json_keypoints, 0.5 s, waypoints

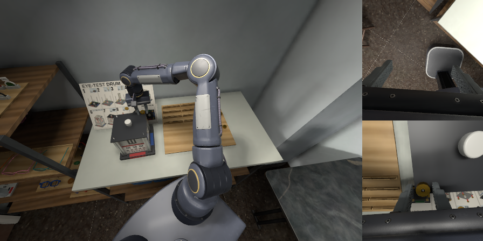R 540 -229 1042, 0 0 -100, 50 86 0, 35. L 423 331 1174, 0 0 -100, 0 -100 0, 110. Base. Head -42 52. Camera 29 -50 1603, 45 -41 -79, -67 -74 0
{"right": {"points": [539.6, -229.6, 1162.3, 525.6, -253.4, 1042.3, 553.4, -205.6, 1042.4]}, "left": {"points": [423.5, 331.2, 1294.3, 423.3, 266.0, 1174.3, 423.3, 396.0, 1174.2]}, "base": [0.0, 0.0, 0.000], "head": [-0.737, 0.907]}

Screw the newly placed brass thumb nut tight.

{"right": {"points": [539.4, -229.5, 1162.3, 543.2, -246.6, 1042.3, 536.1, -213.0, 1042.2]}, "left": {"points": [423.7, 330.7, 1294.3, 423.3, 265.5, 1174.4, 423.3, 395.5, 1174.2]}, "base": [0.1, 0.4, 0.001]}
